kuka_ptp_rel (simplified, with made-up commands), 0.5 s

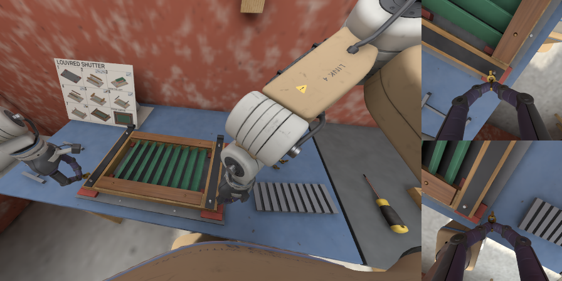R joints 112 0 -103 130 -68 8 -66, 228 -83 95, 0 -1 -100, 25 -97 1, 0, tips 0 -7 145, 0 7 146. L joints 125 58 -133 112 -71 9 156, 355 412 95, 4 1 -100, -96 -28 -4, 0, tips 0 7 145, 0 -7 146. Torso joints 512. Base. Camera 98 -5 528, 64 -7 -76, -10 -99 0

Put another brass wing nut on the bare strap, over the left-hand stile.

R: PTP_REL {A1 1.67, A2 -5.09, A3 -1.73, A4 -6.65, A5 1.81, A6 0.89, A7 -45.75}
L: PTP_REL {A1 -3.94, A2 1.24, A3 4.09, A4 -0.86, A5 -1.56, A6 -1.65, A7 0.13}
